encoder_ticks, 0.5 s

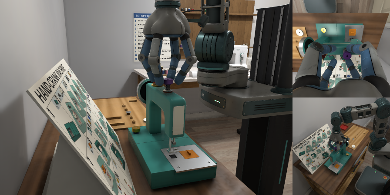R joints -31 -7 3 107 0 70 -7, 461 290 230, 0 0 -100, 71 71 1, 46, tips 0 -32 158, 34 0 158, 0 32 158, -33 0 157. Torso joints 581. Base. Camera 658 812 324, -26 -93 -26, -96 27 0
1693,1970,2079,3263,2047,2847,1970,46,0,-32,158,34,0,158,0,32,158,-33,0,157,581,0,0,2048

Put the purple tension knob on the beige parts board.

1677,1966,2100,3236,2049,2856,1986,64,0,-41,158,42,0,158,0,41,158,-42,0,157,581,0,0,2048
